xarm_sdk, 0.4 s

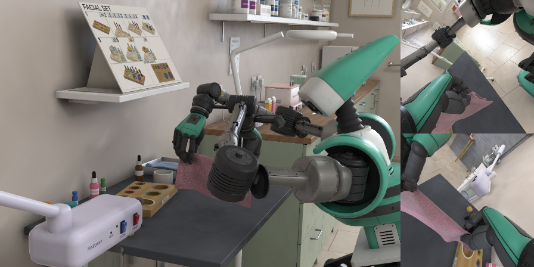R 581 -11 957, 16 -3 -99, 5 100 -3, 1, tips 16 36 125, 22 52 126, 3 52 126, -13 47 122, -28 49 109. L 391 10 959, 15 -3 -99, 5 100 -2, 0, tips 15 -51 120, 21 -68 125, 4 -65 124, -13 -65 122, -28 -67 109. Base. Camera -35 1516 1343, 35 -92 -18, -93 -36 2
right.set_servo_cartesian([580.8, -11.5, 956.7, -178.4, 9.1, 177.6])
right.set_gripper_position(8)
right.move_thumb(15.7, 35.8, 125.1)
right.move_index(21.6, 51.6, 126.0)
right.move_middle(2.7, 51.9, 126.2)
right.move_ring(-12.7, 47.0, 122.1)
right.move_little(-27.6, 48.7, 109.4)
left.set_servo_cartesian([391.1, 10.3, 959.0, -178.6, 8.9, 177.3])
left.set_gripper_position(0)
left.move_thumb(15.5, -51.4, 119.5)
left.move_index(20.6, -67.7, 124.5)
left.move_middle(3.8, -65.1, 123.6)
left.move_ring(-12.7, -65.1, 121.5)
left.move_little(-27.6, -67.0, 109.2)
base.move(0.0, 0.0, 0.0)

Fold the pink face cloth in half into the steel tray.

right.set_servo_cartesian([579.6, -61.9, 960.5, -177.6, 11.2, 177.7])
right.set_gripper_position(0)
right.move_thumb(19.4, 71.4, 107.6)
right.move_index(18.6, 30.4, 116.2)
right.move_middle(4.6, 41.1, 120.5)
right.move_ring(-12.7, 47.4, 122.0)
right.move_little(-27.5, 48.7, 109.4)
left.set_servo_cartesian([390.1, -39.5, 962.9, -177.7, 11.4, 177.0])
left.set_gripper_position(4)
left.move_thumb(18.6, -68.2, 109.4)
left.move_index(20.1, -53.9, 120.7)
left.move_middle(4.8, -61.3, 122.0)
left.move_ring(-12.7, -65.0, 121.5)
base.move(0.0, 0.1, 0.0)
